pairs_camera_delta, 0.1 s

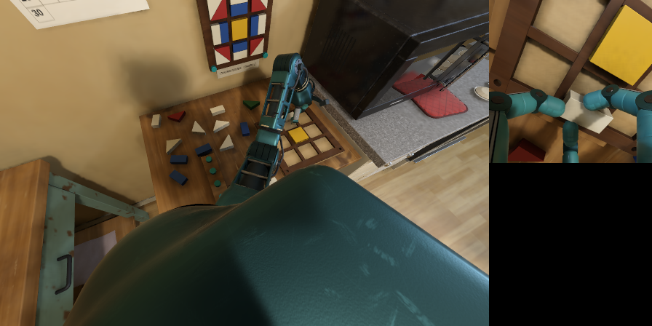R 195 -191 694, 5 44 90, -92 37 -14, 27, tips 0 -16 132, 21 12 136, -21 12 137. Base. Head -46 62. Camera 567, 0 -46 -89

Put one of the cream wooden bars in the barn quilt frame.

position x=+0 y=+3 z=+6 rotation rx=+0.2 ry=+0.4 rz=-0.5 grip=-16 thumb thumb_x=+0 thumb_y=+0 thumb_z=+0 index index_x=-13 index_y=-7 index_z=-8 middle middle_x=+13 middle_y=-8 middle_z=-9 | base forward=+0 left=+0 turn_left=+0.0
